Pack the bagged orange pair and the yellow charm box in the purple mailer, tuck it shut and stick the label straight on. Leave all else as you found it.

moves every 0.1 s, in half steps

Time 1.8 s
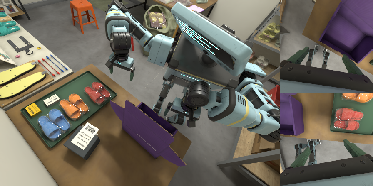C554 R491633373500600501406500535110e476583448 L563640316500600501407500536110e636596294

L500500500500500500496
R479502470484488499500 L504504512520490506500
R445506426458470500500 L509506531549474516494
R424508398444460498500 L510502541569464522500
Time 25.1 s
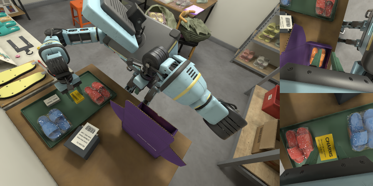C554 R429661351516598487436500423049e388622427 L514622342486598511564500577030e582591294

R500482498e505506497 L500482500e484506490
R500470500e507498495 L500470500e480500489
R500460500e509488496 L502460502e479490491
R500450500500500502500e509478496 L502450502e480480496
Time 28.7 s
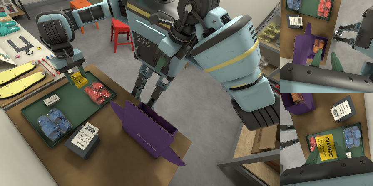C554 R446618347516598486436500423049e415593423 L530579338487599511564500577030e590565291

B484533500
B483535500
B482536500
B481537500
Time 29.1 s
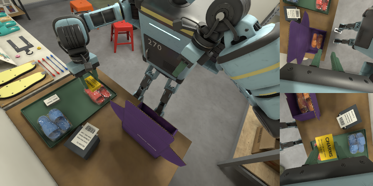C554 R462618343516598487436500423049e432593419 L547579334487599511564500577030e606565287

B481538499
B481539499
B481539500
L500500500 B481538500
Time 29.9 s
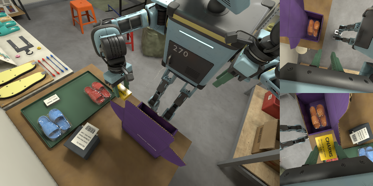C554 R497618334516598486436500423049e467593411 L582579325486598511564500577030e641565278

B485530500
B486527500
B488524500
B490521500
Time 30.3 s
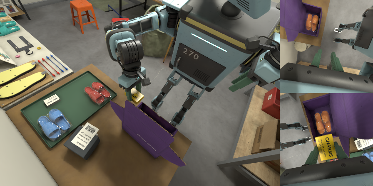C554 R510618331516598486436500423049e480593408 L595579322486598511564500577030e654565275

B491518500
B493514500
B495510500
B497506500
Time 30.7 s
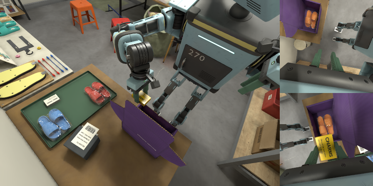C554 R517618329516598487436500423049e487593406 L602579320486598511564500577030e661565274

hold
hold
hold
hold
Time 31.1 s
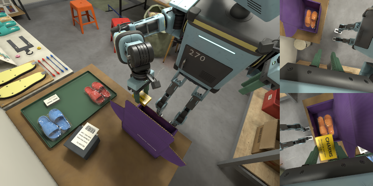C554 R518618329516598486436500423049e487593406 L602579320487598511564500577030e662565273

hold
R538514502
R569536501
R564568481
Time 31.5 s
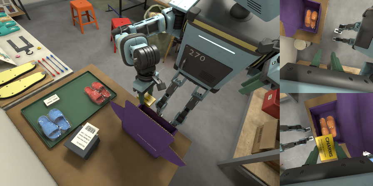C554 R525622329516598486436500424049e489595404 L602579320487598511564500577030e662565273

R540590458500498500500
R529604445
R525604444
R520602455
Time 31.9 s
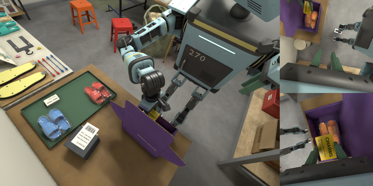C554 R533643319516598487436501423049e496605397 L602579320487599511564500577030e662565273

R512598466
R501594478500500502500
R495586487
R493566494e509520504
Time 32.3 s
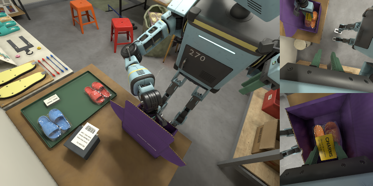C554 R534663313516598488436501423049e502613394 L602579320487599511564500577030e662564273

R496542499498500500520e503510505
R498520502
hold
hold
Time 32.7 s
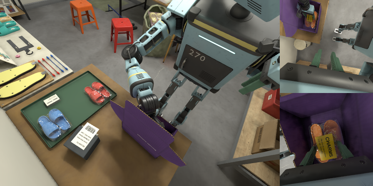C554 R534669313516598487436500423069e503614395 L602579320486598511564500577030e662564273

hold
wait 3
R505456503 L469524466502500502500e518496502
R508412510500500500497 L439546433503500503500e522502501
R500398520498500498500 L429554416503500503500e502520498
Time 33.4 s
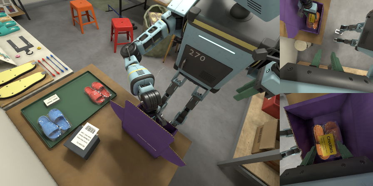C554 R535659314516598486436500423066e501611395 L596584314486598512564500577030e664565274

R486408534495500493496 L427556416501500504500e482534496
R464416549490500488500 L426558418501500504500e474536496
R449422562489500483494 L426556420503500505500e470534497
R444424567488500481500 L426554420
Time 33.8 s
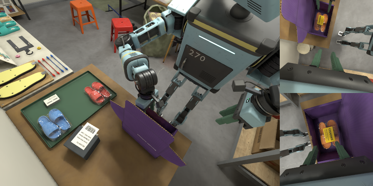C554 R528640324523595480436499423056e491606407 L580595296483597515564499577030e659572273

R442426567486500480495 L426556418501498504500
R442426565486500482500 L426558418501498504500
R441426563486500482495 L426556418501500504500
R439436554488498481500 L426556420501500504500
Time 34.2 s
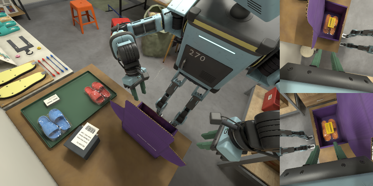C554 R515624339535589470436499423046e484601427 L565607279481597517564499577030e648578274

R435448541488498481494 L431554425501500504500e440512511
R428468519486500482500 L456534451501500504500
R420486499486502482495
R415506477487500483500
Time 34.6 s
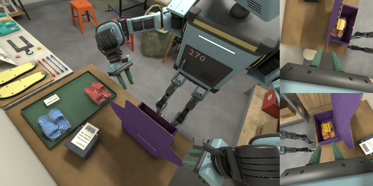C554 R500617344547579461436500423035e483600437 L555615268479596518564499577030e640579275

R413520458487500485495 L500500500
R411530447487500485500
R415532448487502487500
R444522465492502492500
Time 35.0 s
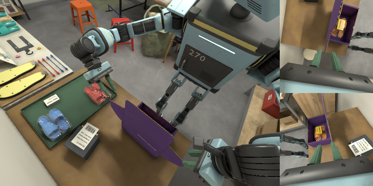C554 R481622334556568454436500423030e485602426 L555615268479596518564500577030e640580275

R479510485
hold
hold
R515514487500498500500 L493524503
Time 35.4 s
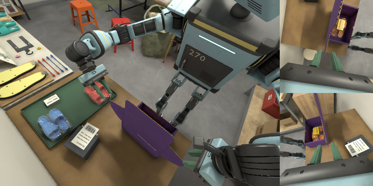C554 R479623332557567452436500423030e485602424 L555615269479596518564500577030e640579275

R530526474 L488546508
R536534469 L490554508
R530532474 L490546508
R528532478 L490546508
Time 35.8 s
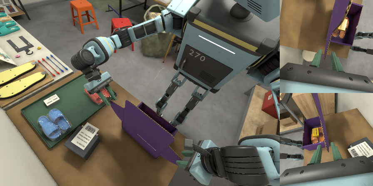C554 R485629326558567453437500422030e487606420 L553625270479596518564500577030e639585276

R527528481e506510493 L490542508
R515518487 L495526505
L498508502
R500500500
